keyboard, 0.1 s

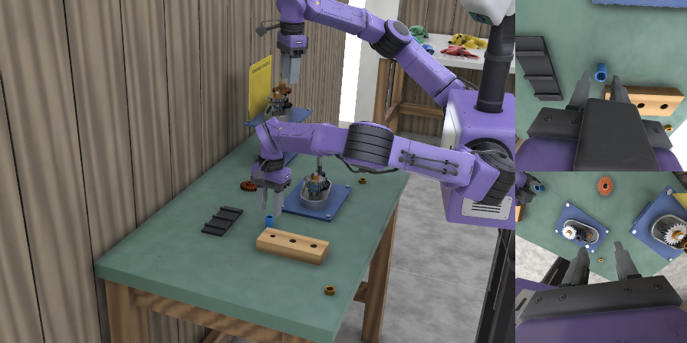R 101 454 1639, 0 100 0, -36 0 93, 42. L 48 746 1388, 0 100 0, 85 0 -53, 36. Base. Camera 807, 1 42 91, 100 -2 0

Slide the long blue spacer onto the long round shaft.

L> f5
